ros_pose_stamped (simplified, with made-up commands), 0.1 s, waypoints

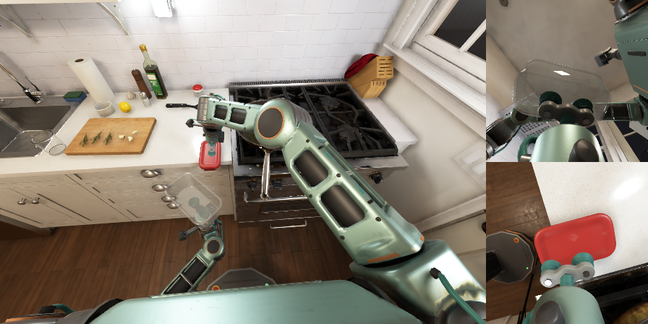R 644 90 982, 8 15 -99, 100 -2 8, 40. L 344 106 1066, 1 0 100, -71 -70 0, 0. Camera 125 -5 1552, 61 -5 -79, -7 -100 0
right_pose: {position: {x: 0.6444, y: 0.0904, z: 0.9816}, orientation: {x: -0.709, y: -0.700, z: -0.080, w: 0.025}}
right_gripper: {position: 0.0400}
left_pose: {position: {x: 0.3440, y: 0.1063, z: 1.0656}, orientation: {x: 0.003, y: 0.000, z: 0.923, w: 0.384}}
left_gripper: {position: 0.0000}

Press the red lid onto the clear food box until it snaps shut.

right_pose: {position: {x: 0.6438, y: 0.0913, z: 0.9754}, orientation: {x: -0.710, y: -0.700, z: -0.081, w: 0.025}}
left_pose: {position: {x: 0.3436, y: 0.1061, z: 1.0657}, orientation: {x: 0.004, y: 0.001, z: 0.923, w: 0.384}}
